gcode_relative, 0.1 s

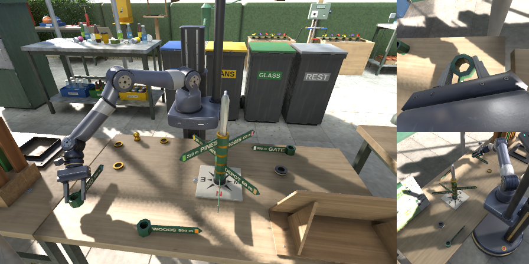R 665 -352 60, 71 28 -64, 36 -93 -1, 48. Base. Camera 1167 200 729, -84 -11 -54, -13 99 0

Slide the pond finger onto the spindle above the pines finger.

G91 G1 X6.9 Y9.0 Z24.9 A-0.3 B0.4 C-5.4 S34.7
